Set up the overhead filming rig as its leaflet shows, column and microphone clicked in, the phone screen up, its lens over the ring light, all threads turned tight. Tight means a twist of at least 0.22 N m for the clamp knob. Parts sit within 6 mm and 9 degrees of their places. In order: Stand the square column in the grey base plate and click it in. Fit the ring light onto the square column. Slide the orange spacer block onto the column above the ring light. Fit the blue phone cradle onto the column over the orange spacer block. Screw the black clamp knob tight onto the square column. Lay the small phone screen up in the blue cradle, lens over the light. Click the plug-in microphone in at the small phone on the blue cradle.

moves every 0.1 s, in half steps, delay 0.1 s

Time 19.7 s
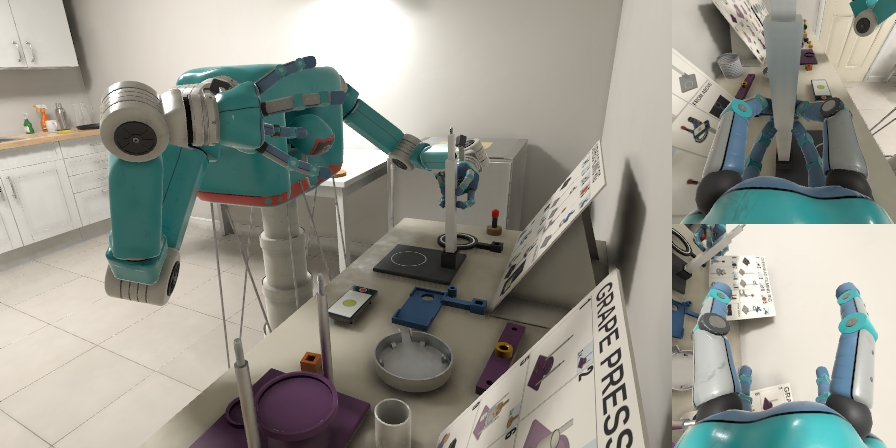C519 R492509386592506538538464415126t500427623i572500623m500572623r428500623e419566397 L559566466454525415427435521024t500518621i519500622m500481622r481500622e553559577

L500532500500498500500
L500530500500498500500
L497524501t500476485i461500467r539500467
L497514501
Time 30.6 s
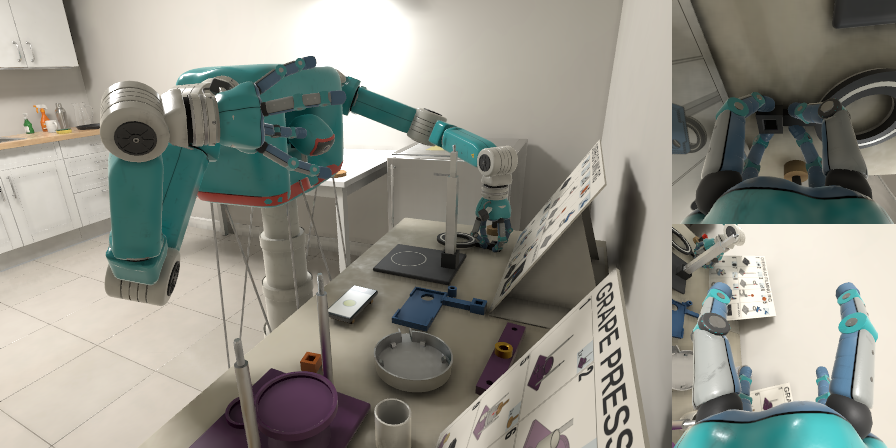C519 R492509386592506538538464415126t500427623i572500623m500572623r428500623e419566397 L592605491500600500402500483026t500516620i523500622m500476623r483500621e564536556

L496464501
L496446501
L492428497
L487414494499498502500t500479485i460499469m501541467r534499472
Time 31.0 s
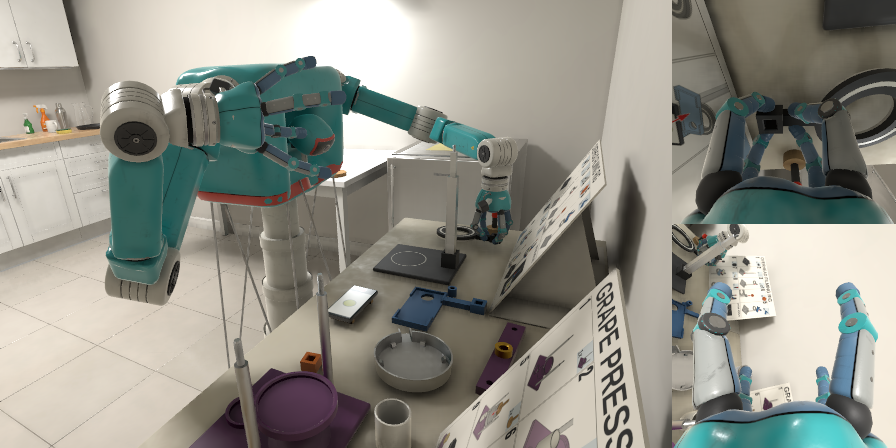C519 R492509386592506538538464415126t500427623i572500623m500572623r428500623e419566397 L591598491500600500402500483026t500516620i522500622m500476622r483500621e565534557

L482400492i460499469m501541467r534499472
L476394490499498502500i460499469m501541467r534499473
L474392489499496502500i460498469m501541467r534498473
L473392491499496504500i460498469m501541467r534498473e508462494
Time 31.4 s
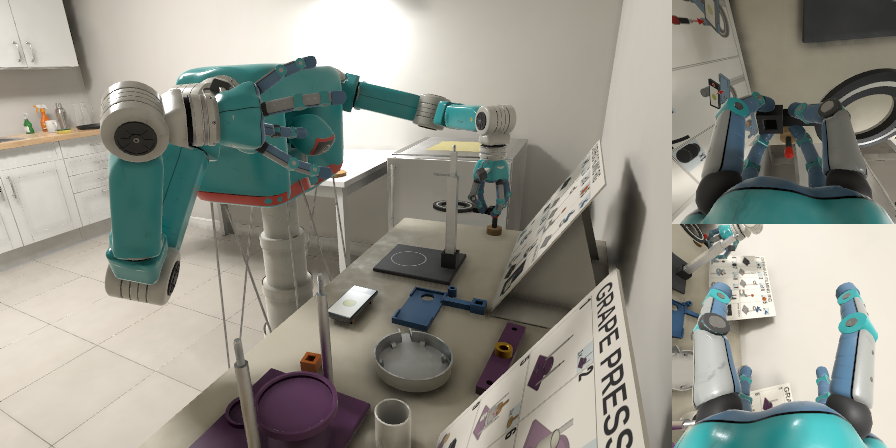C519 R492509386592506538538464415126t500427623i572500623m500572623r428500623e419566397 L588578489500600499402499481026t500516620i522500622m500477622r483500621e568525559

L472390489i460498469m501541467r534498473e506454494
L471394486499498502500t500479486i460498469m501541467r534498473e508434490
L468392481499496502500i460498469m501541467r534498473e505416485
L465398478499496502500i460498469m501541467r534498473e499416483
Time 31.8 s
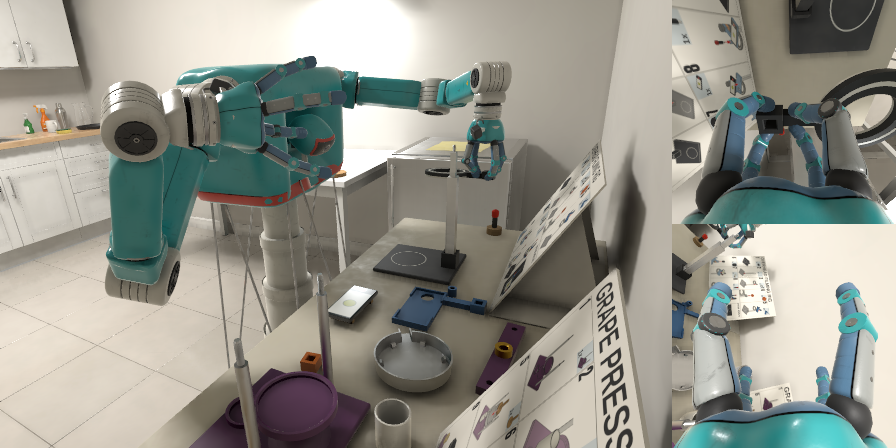C519 R492509386592506538538464415126t500427623i572500623m500572623r428500623e419566397 L582555486498600498402498479026t500516620i522500622m500477622r483500621e570514557

L458408469500496500500i460498469m501541466r534498473e493418470
L450418460i460498469m501541466r534498473e485430457
L439436450502498501500i460498469m501541466r534498473e477434448
L433458448504498499500i460498468m501541466r534498473e473448449
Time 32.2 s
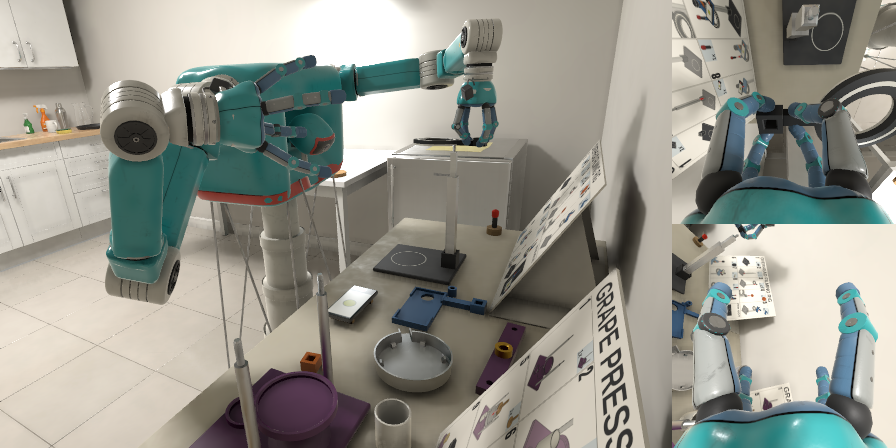C519 R492509386592506538538464415126t500427623i572500623m500572623r428500623e419566397 L575537481498600498403498476026t500516620i522500622m500477622r483500621e569496551

L432476450503498499500i460498468m501541466r534497473e474474445
L437490456503498499500i460498468m501541466r534497473e476492452
L454496468i460497468m501541465r534497473
L469498479i460497468m501541465r534497473
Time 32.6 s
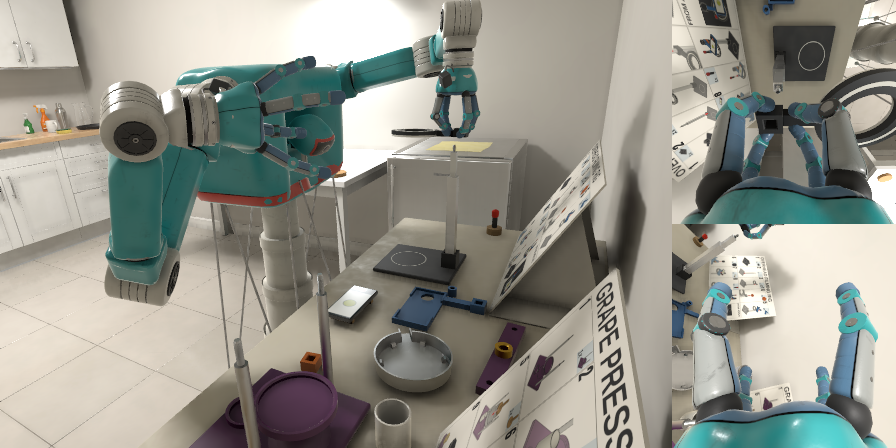C519 R492509386592506538538464415126t500427623i572500623m500572623r428500623e419566397 L559530469499600500403499474026t500516620i522500622m500477622r483500621e563489540

L484498491i460497468m501541465r533497473
Li460497468m501541465r533497473
Lt500480487i460497468m501541465r533497473
Li460497468m501541465r533497473
Li460497468m501541465r533497473
Li460497468m501541465r533497473
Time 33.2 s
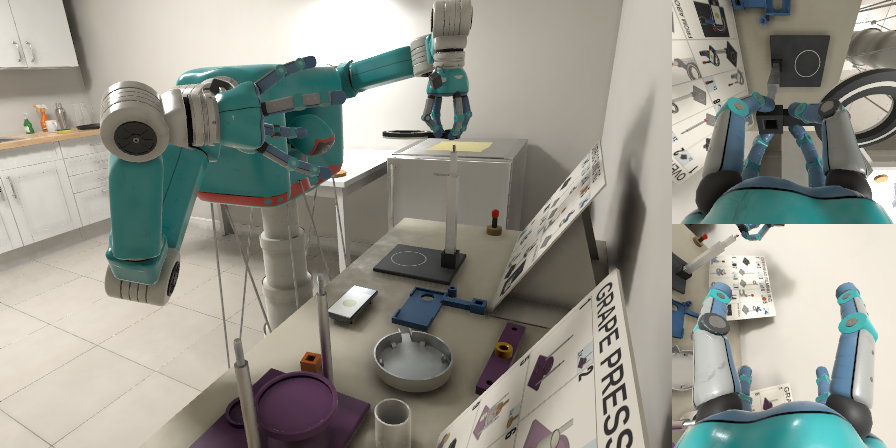C519 R492509386592506538538464415126t500427623i572500623m500572623r428500623e419566397 L556530466499600500403499474026t500516620i522500622m500477622r483500621e561489537

Li460497468m501541465r533497473
Li460497468m501541464r533497473
Li460497468m501541464r533497473
L500498500503500499500i460497468m501541464r533497473
L500500500503500497500i460497468m501541464r533497473
L500504500506500496500i460497468m501541465r533496474
L502508501508500494500t500481488i460497468m501541464r533496474
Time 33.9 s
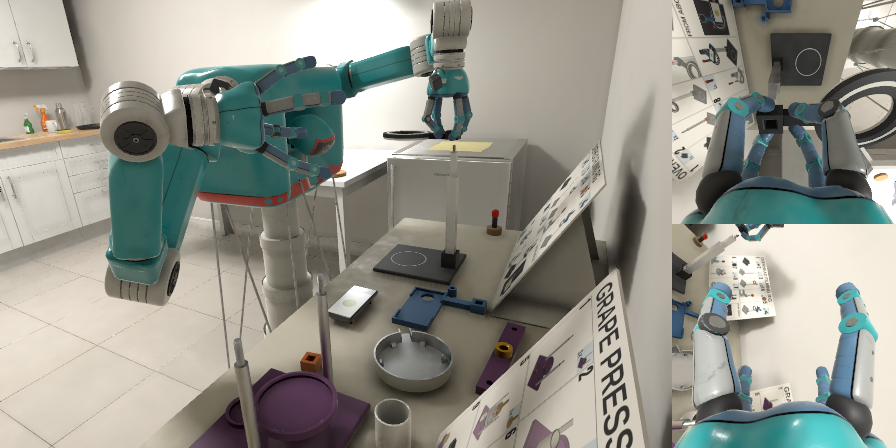C519 R492509386592506538538464415126t500427623i572500623m500572623r428500623e419566397 L556530466501600502403501474026t500516620i522500622m500477622r483500621e561489536

L503514499506498494500i460497468m501542464r533496474
L500520500i460497468m501542464r533496474
L499524502503500499500i460497468m501542464r533496474
L499526502i460496468m501542464r533496474
